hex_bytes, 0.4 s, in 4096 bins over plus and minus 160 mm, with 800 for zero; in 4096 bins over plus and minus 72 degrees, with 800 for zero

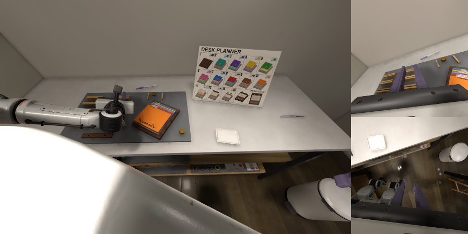R 406 311 50, 0 100 0, 91 0 -41, 30. L -272 395 456, -28 36 89, 94 29 18, 27. Base. Head 24 52. Camera 1343, 0 78 62, 100 0 0

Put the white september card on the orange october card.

800800800800800800C3F80061884590B64052CC93800800800800800
